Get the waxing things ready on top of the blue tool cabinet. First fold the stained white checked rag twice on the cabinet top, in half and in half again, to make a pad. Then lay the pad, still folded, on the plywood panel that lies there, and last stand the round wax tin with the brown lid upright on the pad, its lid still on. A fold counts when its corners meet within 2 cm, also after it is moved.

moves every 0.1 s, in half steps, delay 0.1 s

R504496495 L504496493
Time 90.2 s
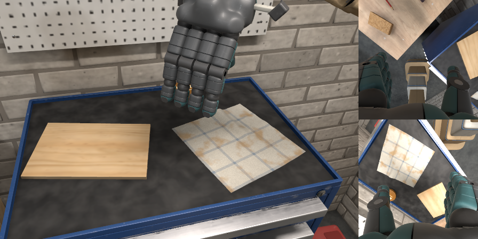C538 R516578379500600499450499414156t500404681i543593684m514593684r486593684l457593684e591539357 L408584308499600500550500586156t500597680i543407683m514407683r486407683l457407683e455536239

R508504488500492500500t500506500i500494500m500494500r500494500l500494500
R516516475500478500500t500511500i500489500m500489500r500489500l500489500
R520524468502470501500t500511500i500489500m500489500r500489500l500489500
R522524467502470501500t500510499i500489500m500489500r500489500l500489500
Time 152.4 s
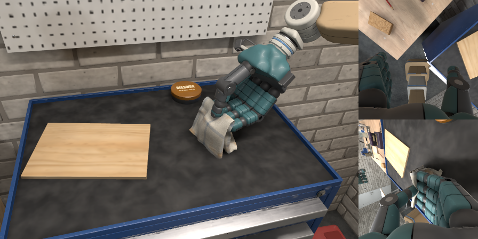C538 R529607390437571467562571533000t500485680i543507684m514507684r486507684l457507684e618538346 L409584308499600500550500586156t500597680i543407683m514407683r486407683l457407683e454535239

R515514504511500482500
R510510501512500481500
R505506497511500478500
R503506497511500478500
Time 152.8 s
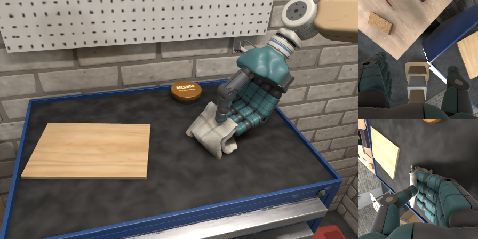C538 R532611391447580472571559538000t500485680i543507684m514507684r486507684l457507684e618537346 L408584308499600500550500586156t500597680i543407683m514407683r486407683l457407683e454535239

R503504497512500481500
R503500497508500488500
hold
hold
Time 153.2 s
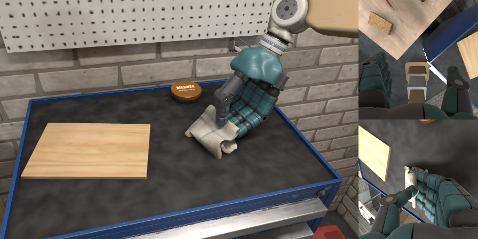C538 R532613392458588477577548541000t500485680i543507684m514507684r486507684l457507684e617537347 L408584308499600500550500586156t500597680i543407683m514407683r486407683l457407683e454535239

hold
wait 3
R503478497499500504500
R503462497497500510500
R505456497495502509500
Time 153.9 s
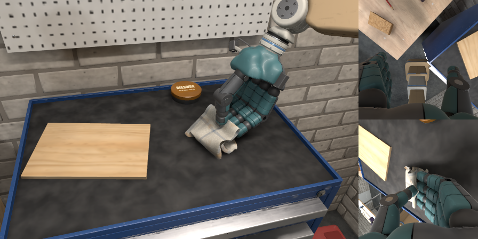C538 R532612392456587477577549541000t500485680i543507684m514507684r486507684l457507684e617535347 L408584308499600500551500586156t500597680i543407683m514407683r486407683l457407683e454535239

R502460494495502509500
R493472490499500504500
R484484485502500499500
R474496482504500493500
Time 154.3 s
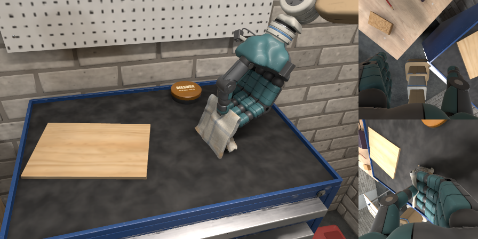C538 R531605391452584475574554539000t500485680i543507684m514507684r486507684l457507684e619529348 L409584308499600500550500586156t500597680i543407683m514407683r486407683l457407683e454535239

R470506481506500487500
R469508478508500486500
R469506478509500484500
R469504478509500484500
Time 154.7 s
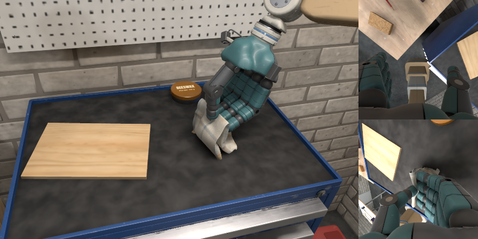C538 R524606388459589478579546541000t500485680i543507684m514507684r486507684l457507684e615534349 L408584308499600500551500586156t500597680i543407683m514407683r486407683l457407683e454535239

R471502479508500486500
R483500487507500492500
hold
hold
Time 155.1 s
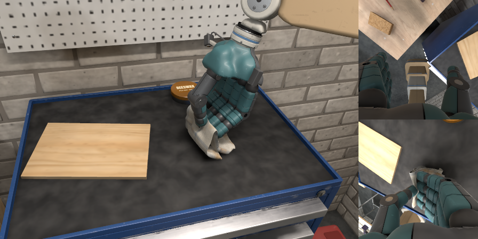C538 R518608385468593484583536543000t500485680i543507684m514507684r486507684l457507684e609542349 L408584308499600500550500586156t500597680i543407683m514407683r486407683l457407683e454535239

hold
hold
R491504489505500491500
R480514484509500484500
